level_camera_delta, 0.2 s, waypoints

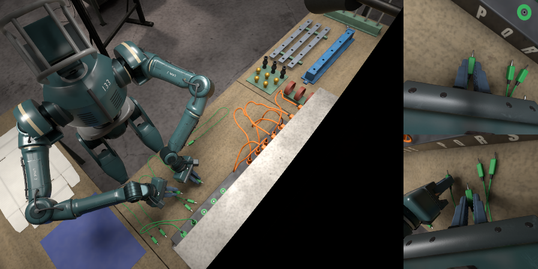R -216 1061 337, 58 78 23, -29 47 -83, 11. L -124 1100 402, 45 87 -19, -38 0 -93, 11. Base. Camera 1134, -8 86 50, 100 9 0

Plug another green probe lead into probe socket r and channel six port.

R491491508520514506489 L467476540504501510489 B500500500
